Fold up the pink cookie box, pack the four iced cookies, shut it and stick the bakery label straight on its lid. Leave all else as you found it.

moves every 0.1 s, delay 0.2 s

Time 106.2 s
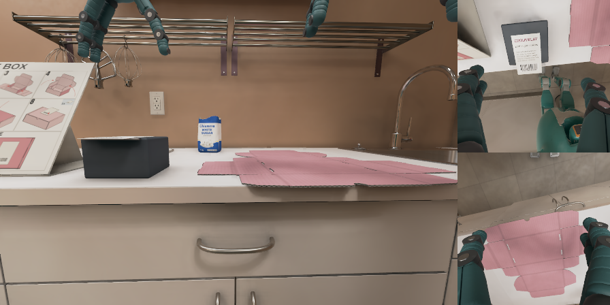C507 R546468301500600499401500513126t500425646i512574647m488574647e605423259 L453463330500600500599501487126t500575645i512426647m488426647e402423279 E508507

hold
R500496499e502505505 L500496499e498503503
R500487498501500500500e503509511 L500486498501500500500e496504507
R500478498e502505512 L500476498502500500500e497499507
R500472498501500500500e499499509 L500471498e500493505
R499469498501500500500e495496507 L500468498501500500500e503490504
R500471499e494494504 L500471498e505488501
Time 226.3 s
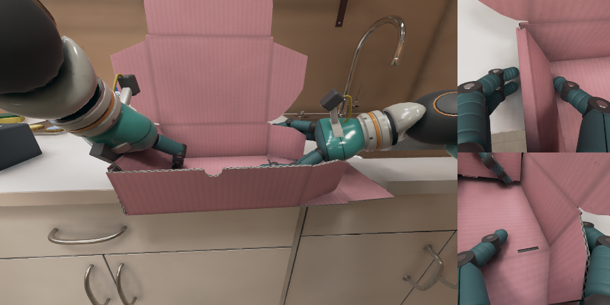C523 R520534325413536534521465591074t500455646i512547647m488545646e607533243 L468535322506570572600499492048t500536646i512472646m488471647e408446272 E497524

Rt500493500
Lm500502500
Ri500489499
Lm500503500
Rm500499501
Ri500489499
hold
L501505502t500499499
Ri500488499 L500507504m500502499e506502504
R500514503505500496500t500497501i500494500 L500507506
R500514506t500503501i500495500m500497500 L500506508m500501500
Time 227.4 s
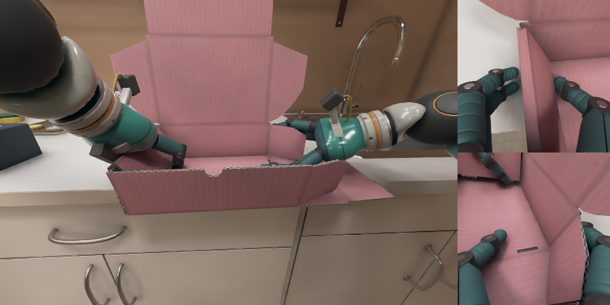C523 R520534325413536534521465591074t500454645i512545647m488545647e607533243 L467535322506570572600499492047t500536645i512472646m488473646e408446272 E497524

R500513508t500507500i500493500m500494499 L500506510t500499500
R500513508505501496500i500493500 L500507510m500499501
R500513507 L500509508
Rt500502500 L500511506m500497501
Rt500499501i500496500m500500501 L500513505t500499501
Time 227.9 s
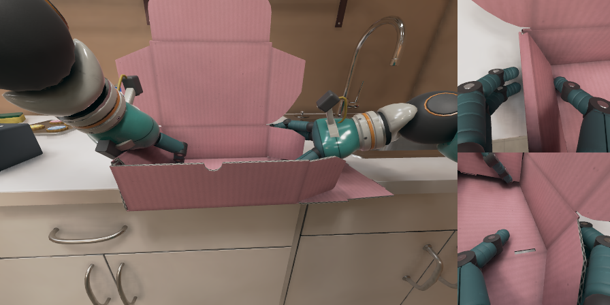C523 R520535327413536534520463591065t500460645i512544647m488539646e606533244 L467535324506570571600499492046t500536645i512472646m488475646e408446272 E497524

Rm500501501 L500515505m500496502
Rt500498501i500497500m500501500
Rm500501500 Lm500495502
Rt500497501 Lm500495503
Ri500497500m500501500 Lm500494503
hold
Lt500500499m500493503
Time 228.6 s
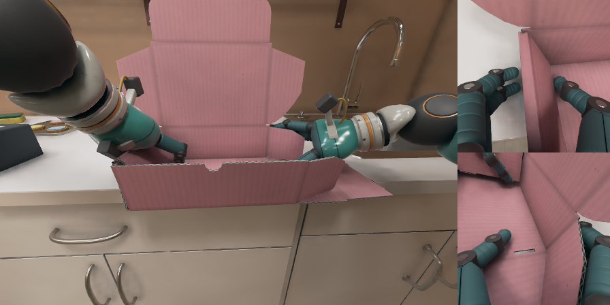C523 R520535327413536534520462590066t500460645i512545647m488541647e606533245 L467535324506570571600500492045t500536646i512472646m488474645e408446273 E497524

Rm500501500
Lm500492503
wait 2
Lm500491503
Rt500496501 Lm500490504
hold
Lm500489504
Lt500500501
Ri500498500
Lm500488504
Lt500499500m500487504
hold
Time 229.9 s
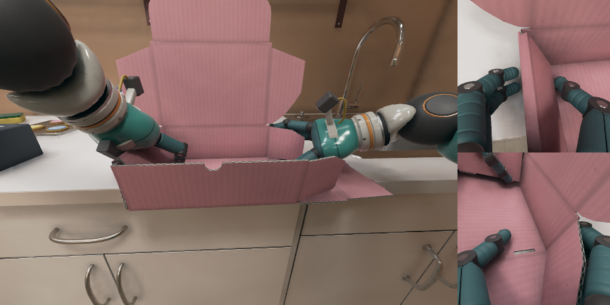C523 R520535327413536534520462590066t500460645i512545647m488541647e606533245 L467535324506570571600500492046t500536646i512472646m488474646e408446273 E497524

hold
Lm500486504
Li500504500m500500502
L499514504m500503501
L499512502i500504501m500504501
L499511501501498500500i500504501m500504501
L499510500501498500500i500504500m500504500
L499508499i500506500m500505500
L500507498501498500500i500506500m500505500
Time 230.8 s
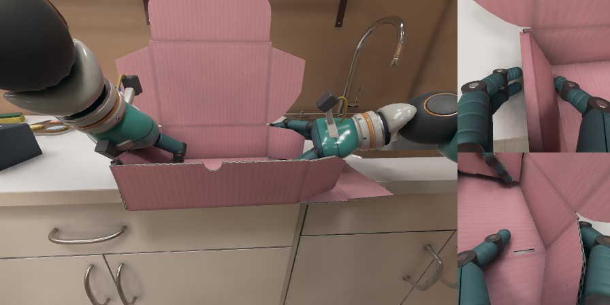C523 R520534327413536534520462590067t500459645i512545647m488541647e606533244 L467535324505570571600500493042t500537646i512478647m488477647e408446272 E497524

L499506497i500505500m500505500
R501512503 L500505496i500500499m500505500
L500505497501499500500m500505500
Lm500505500
Lm500505500
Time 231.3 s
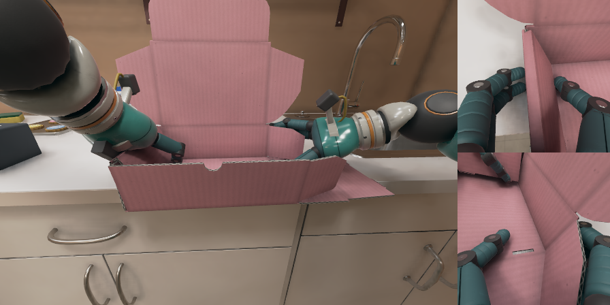C523 R520534327413536534520462591068t500458645i512544647m488541647e606532244 L466535323504570571600500495038t500537646i512481647m488483647e408446272 E497524

Lt500497499i500501500m500502499
Lt500490498i500506498m500506497
Lt500483496i500511497m500511495
Lt500483496i500512496m500514495
Lt500487497i500514496m500516495
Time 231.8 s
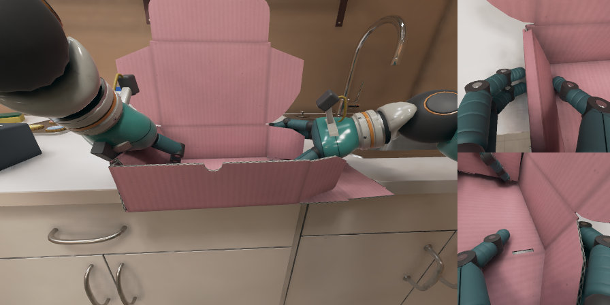C523 R520534327413536534520462591068t500458645i512545647m488541647e606532244 L466535323503570571600500495028t500529644i512483646m488485646e408446272 E497524

Lt500491498i500516495m500517494
Li500516495m500518494
Lt500493498m500517493
hold
hold
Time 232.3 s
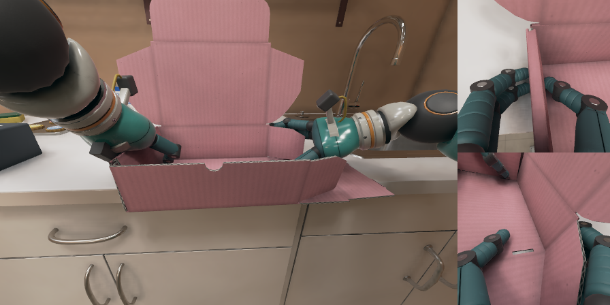C523 R520534327413536534520462591068t500458645i512545647m488541647e607532244 L465535323502570571600501496015t500521643i512488645m488490646e408446272 E497524

L504504499
L503504499t500485495i500519491m500521490
L501504499t500480491i500523488m500524487
L501503499t500478491i500525488m500526487
Lt500479491
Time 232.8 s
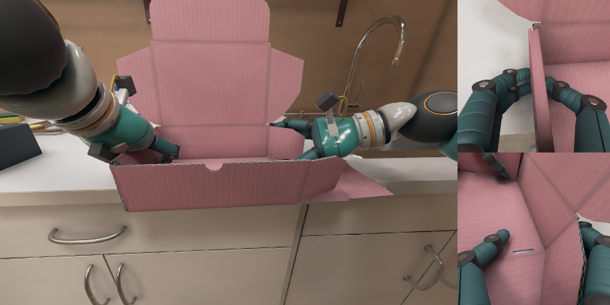C523 R520534327413536534520462591068t500458645i512545647m488541647e607532244 L464535323502569572600501496009t500519643i512491644m488493645e408446272 E497524

hold
hold
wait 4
L504506499t500483493i500519490m500520489
L504509499t500485494i500518491m500519490e503503503
L504511499t500486495i500517492m500516493
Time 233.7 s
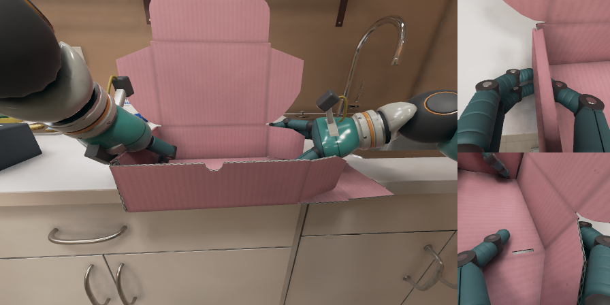C523 R520534327413536534520462591068t500458645i512545647m488541647e607532244 L464536323502569572600501496006t500518643i512494645m488496645e407446271 E497524

L504514499t500484493i500514493m500515493
Lt500485494i500513494m500514494
hold
Lt500486494
Li500513494
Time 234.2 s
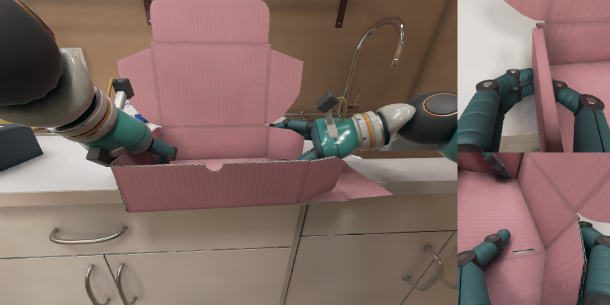C523 R520535327413536534520462591067t500459645i512546647m488541647e606532245 L464536323502568573600501496006t500518643i512493645m488496644e408447272 E497524

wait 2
L503516499
L503517499
L504519499
L504520499i500512494m500513495
Lt500487495
L503520498
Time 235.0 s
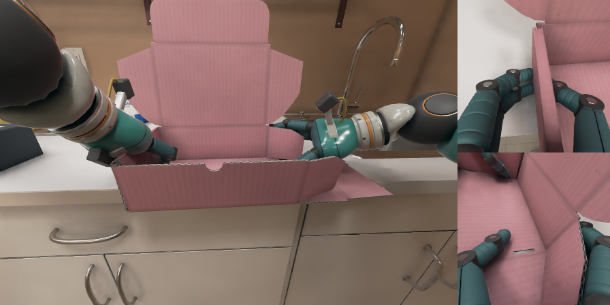C523 R520535327413536534520462591067t500460645i512546647m488541647e606533245 L464536323502567574600501496006t500518643i512493645m488495643e408447272 E497524

hold
Li500512495
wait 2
L503518498499500499500t500489495m500512496
L503516498501500499500t500489496i500511496m500512497
L503514498503501499500t500490497
L503513498503501499500i500510496m500511497
L503513499502500499500
Lt500490496
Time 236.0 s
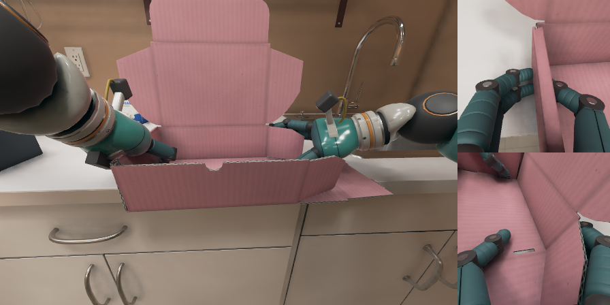C523 R520534327413536534520462591067t500459645i512546647m488541647e606532245 L464536323503564576600501495007t500518643i512493645m488495644e407449273 E497524

hold
hold
L503513499503501500500
L503512499504501500500
L503512499505501500500
L503512499506501500500
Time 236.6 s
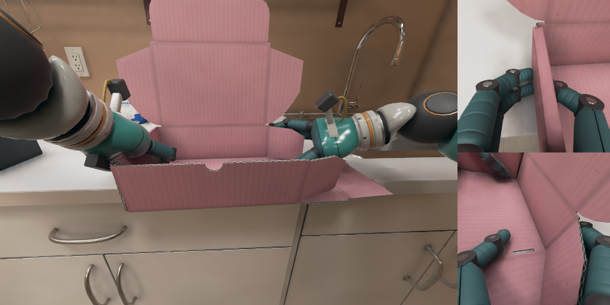C523 R520534327413536534520462590068t500459645i512546647m488541647e606532244 L464536323503563578600500496007t500518643i512493645m488495644e406450272 E497524

hold
hold
hold
L502514499504498501500t500492497i500509496m500510496
L501515499505495501500t500493498m500510497e513516511
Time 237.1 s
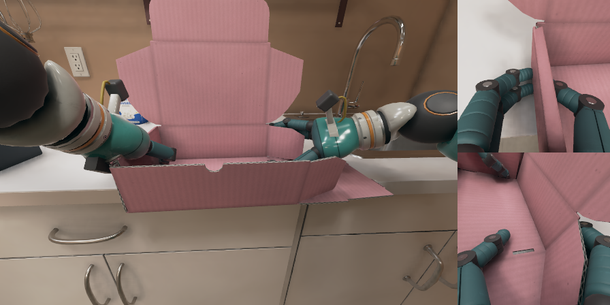C523 R520534327413536534520462590068t500459645i512546647m488541647e606532244 L464536323503561579600500496007t500518643i512493646m488495645e406451273 E497524

L501518498506494501500t500494498i500508497e523513515
L501520499508494501500i500507497m500508498e532510518
L501521499i500505497e529514517
Lt500493498
L502520499505497504500
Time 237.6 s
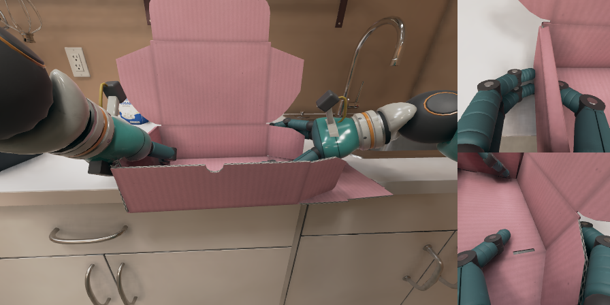C523 R520534327413536534520462590067t500459645i512546647m488541647e606532245 L464535323501558581600497501007t500520644i512495645m488496644e412448275 E497524

Lm500507498
Li500504498
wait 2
L502516500502498504500t500485494i500510495m500512495
L503512500500499504500t500476489i500517491m500519490
L504510499499500504500t500477488m500519490
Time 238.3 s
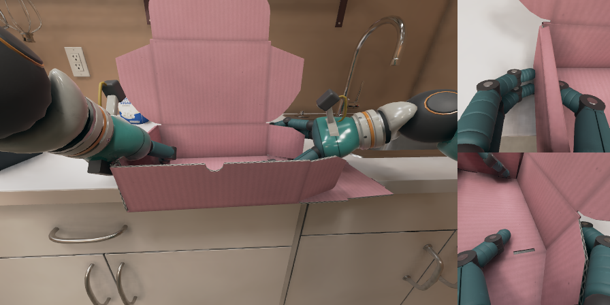C523 R520534327413536534520462590067t500459645i512546647m488541647e607532245 L464535323501559581600497501007t500520644i512495644m488496644e412447275 E497524

L504508499497500502500t500476488i500518490m500521490
L504506499496500501500
L504505499495501501500
L504505499494501501500
L503505499495500500500
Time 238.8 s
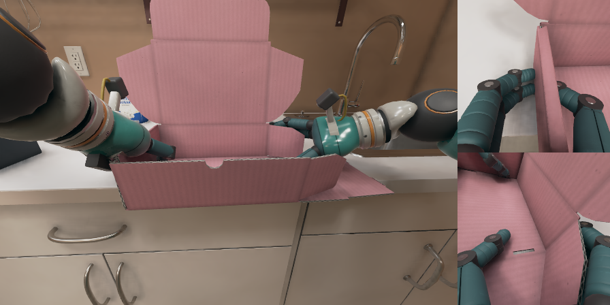C523 R520534327413536534520463591068t500459645i512546647m488541647e607532245 L464535323501562578600500499003t500517643i512496644m488497645e412445274 E497524

R501512503499500498500
R501512504496500500500
R501513504494500501500
R501513503494500501500t500497500i500501500m500503500
R501513503493501501500i500501500
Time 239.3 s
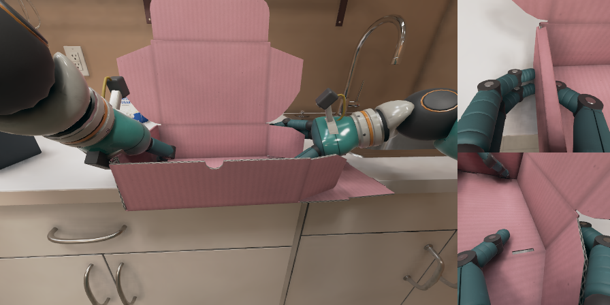C523 R520534328412536531519468593067t500458645i512544647m488541647e606532245 L464535322501564577600501499003t500517643i512496644m488497645e412444273 E497524

R501513502493501501500t500499500i500497500m500499500
R501512501496501500500m500497500
R501511501 Lm500522488
hold
hold
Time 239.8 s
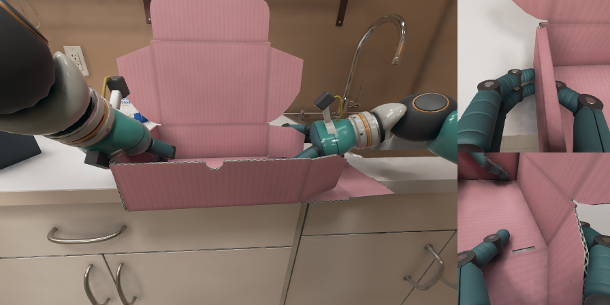C523 R520536328411537527521479596066t500458645i512541647m488541647e605531247 L464535322501564577600500499003t500517643i512496644m488497645e412444273 E497524

L503509499501499500500t500480491i500516492m500519490
L502512499505497500500t500482492i500514493m500518491
L503514499506497500500t500484493i500513494m500515493
L503515499506496500500t500485493i500512494m500514493
L503517499506496501500t500485494i500511495m500514494
L503518499507497503500t500486494m500513494
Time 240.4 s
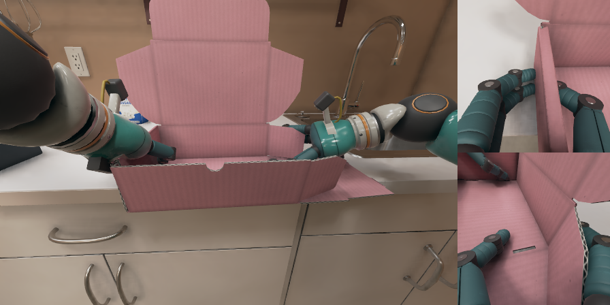C523 R520536328411537528521479595065t500459645i512541647m488541647e605531247 L464535323500560580600499501003t500517643i512496644m488497645e412447274 E497524

L503518499506497503500e519521513
Lt500486495i500510496
Lt500487495
hold
hold
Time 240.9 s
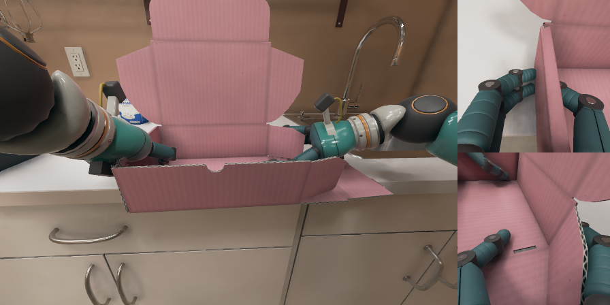C523 R520536328411536527521479596064t500459645i512541647m488541647e605532247 L464536323500559581600497502004t500518643i512497644m488497644e412448275 E497524

R501509502504500497500 Li500509495m500512495
R500508502507500496500
R500508501509500496500t500499501i500498500m500498500
R501508501510500495500
R501508502509501495500t500499501
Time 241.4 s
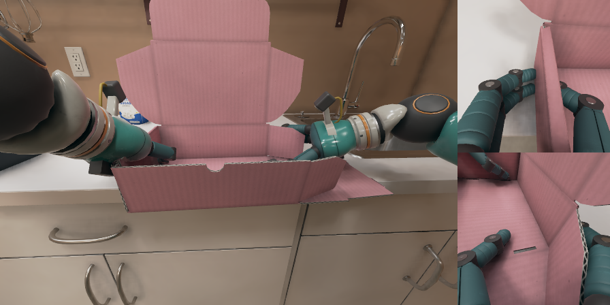C523 R520536328411536528520475595064t500460645i512541647m488540647e605532247 L464535323500559581600497502004t500518643i512497644m488497644e412448275 E497524

R501509502509501495500
hold
R501511503
hold
hold
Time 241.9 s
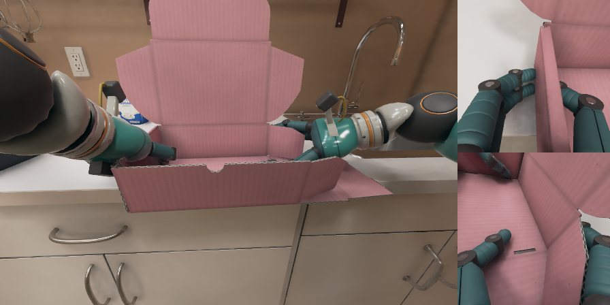C523 R520534327412536532519465592064t500460645i512543647m488539647e606532246 L464535323500558581600497503004t500518643i512496644m488497644e412448275 E497524

L502518499t500490496i500507497m500510496
L501518499505497504500t500493498i500505498m500508498
Lt500494498i500504498m500507498
Lt500495499i500503499m500506499
Lt500496499m500505499
Li500502499
Lt500497499m500504499
hold
Li500502500
Li500501500
R501511503503501497500
hold
Lt500496499i500502499
L501514500502497504500t500493498i500505498m500507498
L503510500499497504500t500492498
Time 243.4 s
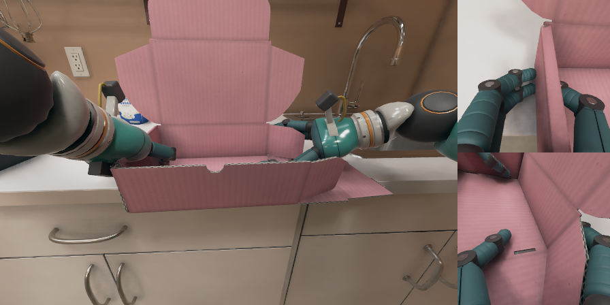C523 R520534327412536532519465592064t500460645i512543647m488539647e606532245 L464535322499558581600497503005t500519644i512496645m488497644e412448275 E497524

L505507500499495503500
R501510503 L507504500498494502500t500491497i500505498m500507498
L507503500499494502500
L507504501499494502500m500508497
R499510500
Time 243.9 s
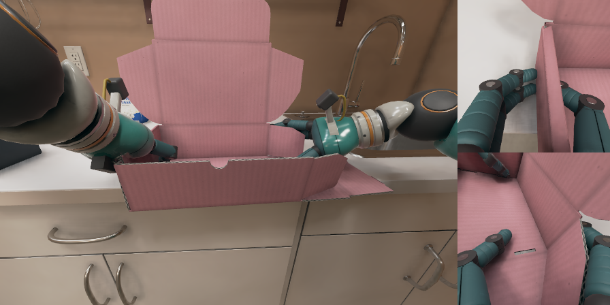C523 R520534328413537532519465592063t500462645i512545647m488539647e607531245 L464535322496561579600499506005t500520644i512497644m488498645e414446275 E497524

hold
L503504503499496502500
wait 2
L502502502497498502500
L501501501494500501500
L500501502490502501500
